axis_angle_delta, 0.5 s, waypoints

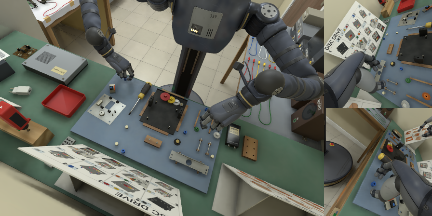R 316 -306 42, 0 5 -100, 13 99 5, 35, tips 15 21 124, 23 72 125, 6 72 125, -10 40 66, -22 39 60. L 527 114 177, 1 0 -100, -61 79 -1, 35, tips 15 -22 125, 24 -72 126, 7 -72 125, -9 -40 66, -21 -39 60. Camera 869 -32 708, -54 -6 -84, -26 96 10

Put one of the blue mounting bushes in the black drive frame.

right position: 0.0 0.0 0.0; gripper: 3.5; thumb: 0.0 0.0 0.0; index: 0.0 0.0 0.0; middle: 0.0 0.0 0.0; ring: 0.0 0.0 0.0; little: 0.0 0.0 0.0
left position: 4.7 5.6 -1.2; rotation: 0.54 0.82 -0.21 0.6; gripper: 3.5; thumb: 0.0 0.0 0.0; index: 0.0 0.0 0.0; middle: 0.0 0.0 0.0; ring: 0.0 0.0 0.0; little: 0.0 0.0 0.0
